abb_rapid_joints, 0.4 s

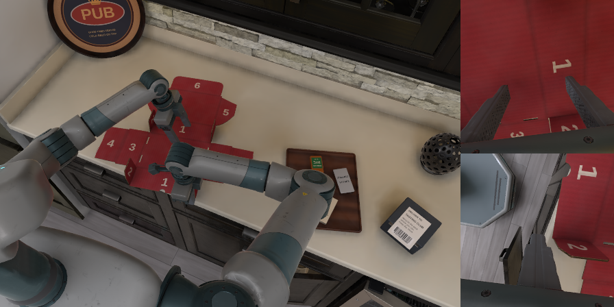R joints 60 20 -91 110 60 -89 -2, 460 -17 47, 0 0 -100, 100 4 0, 0. L joints 50 16 -51 68 56 -86 129, 697 92 36, 1 -24 -97, 100 4 0, 88. Torso joints 936. Base. Camera 14 -276 1151, 50 14 -85, 26 -96 -1
T_ROB_R: MoveAbsJ [60.1,19.7,-91.2,109.5,59.6,-89.0,-2.1], vmax, fine, tool0;
T_ROB_R: g_MoveTo 0.0;
T_ROB_L: MoveAbsJ [49.9,16.0,-50.8,67.9,55.8,-86.3,128.7], vmax, fine, tool0;
T_ROB_L: g_MoveTo 88.1;
Set_torso [936.4];
Set_base [0.0,0.0,0.0];

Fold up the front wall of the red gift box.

T_ROB_R: MoveAbsJ [60.6,20.1,-91.1,108.8,60.2,-88.6,-4.1], vmax, fine, tool0;
T_ROB_L: MoveAbsJ [49.8,15.8,-50.9,67.1,55.6,-85.7,128.4], vmax, fine, tool0;
Set_base [0.0,-0.1,0.0];
